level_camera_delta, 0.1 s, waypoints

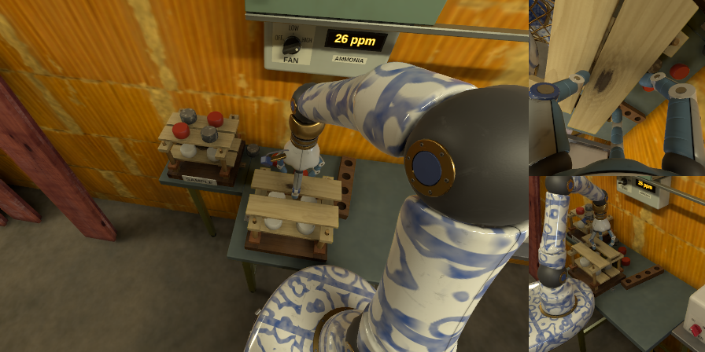R 89 556 380, 0 100 -1, 17 1 99, 75, tips 0 -50 147, 37 22 146, -37 22 146. Base. Head 18 55. Camera 1556, 0 82 57, 100 0 0

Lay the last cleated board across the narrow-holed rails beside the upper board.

R498502501501502501485t500509499i500494499m499495500 B500500500
